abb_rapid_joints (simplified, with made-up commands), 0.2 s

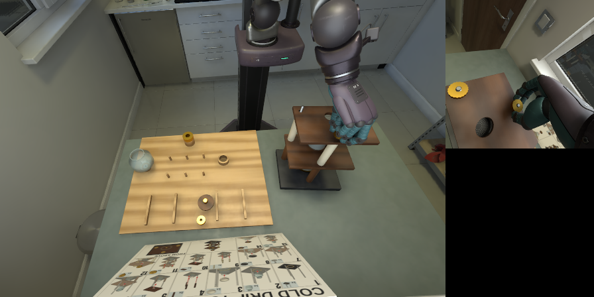R joints -15 33 -19 79 41 42 -52, 662 88 277, -2 0 -100, 87 49 -2, 20, tips 13 28 124, 24 63 125, 6 63 125, -10 40 63, -21 39 57. Torso joints 762. Base. Camera 957 -191 662, -58 -2 -82, 5 100 -5
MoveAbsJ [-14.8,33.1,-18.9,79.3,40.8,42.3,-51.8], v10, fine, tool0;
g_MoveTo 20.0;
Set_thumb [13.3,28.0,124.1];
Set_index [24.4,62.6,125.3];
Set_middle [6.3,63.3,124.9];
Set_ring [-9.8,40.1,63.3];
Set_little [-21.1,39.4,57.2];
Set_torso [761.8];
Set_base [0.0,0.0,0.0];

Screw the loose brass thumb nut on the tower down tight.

MoveAbsJ [-37.5,35.1,-42.3,83.5,29.5,34.1,-8.2], v500, fine, tool0;
g_MoveTo 5.0;
Set_thumb [16.6,45.4,119.3];
Set_index [22.3,53.8,123.4];
Set_middle [6.2,55.3,122.1];
Set_ring [-9.8,40.1,60.3];
Set_little [-20.1,39.4,55.3];
Set_base [0.0,-0.2,0.0];
